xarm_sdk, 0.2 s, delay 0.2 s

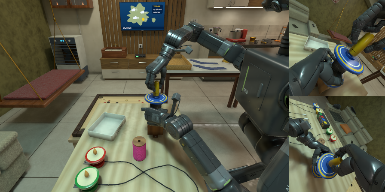R 460 -43 251, 0 0 -100, 73 69 0, 24, tips 15 27 124, 24 67 125, 6 66 124, -10 42 56, -22 42 51. L 462 -34 136, -3 -93 -37, -100 3 0, 28, tips 16 -17 108, 16 -75 107, 6 -45 62, -10 -43 56, -22 -42 51. Base. Camera 422 574 537, 13 -87 -47, -99 -15 0
right.set_servo_cartesian([460.3, -42.6, 251.0, -179.7, 0.0, 133.3])
right.set_gripper_position(213)
right.move_thumb(15.4, 27.4, 124.3)
right.move_index(23.6, 66.8, 125.2)
right.move_middle(6.0, 66.1, 124.1)
right.move_ring(-9.8, 42.3, 56.2)
right.move_little(-21.8, 41.8, 50.6)
left.set_servo_cartesian([461.8, -34.2, 136.3, 179.6, -68.0, -91.2])
left.set_gripper_position(251)
left.move_thumb(16.2, -16.7, 107.9)
left.move_index(16.3, -75.0, 107.2)
left.move_middle(6.1, -45.1, 62.3)
left.move_ring(-9.7, -43.2, 56.1)
left.move_little(-21.7, -42.1, 50.9)
base.move(0.0, 0.0, 0.0)

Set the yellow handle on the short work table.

right.set_servo_cartesian([461.0, -42.2, 251.7, -179.7, 0.1, 85.5])
right.set_gripper_position(264)
right.move_thumb(15.4, 25.0, 124.3)
right.move_index(23.7, 69.4, 125.2)
right.move_middle(6.0, 69.1, 124.1)
right.move_ring(-9.8, 42.4, 57.7)
right.move_little(-21.7, 40.9, 52.5)
left.set_servo_cartesian([461.4, -35.1, 136.6, 180.1, -68.1, -91.7])
left.set_gripper_position(117)
left.move_thumb(18.0, -29.2, 104.8)
left.move_index(18.1, -62.7, 102.8)
left.move_middle(6.1, -45.2, 62.7)
left.move_ring(-9.8, -43.3, 56.0)
left.move_little(-21.4, -42.2, 50.7)
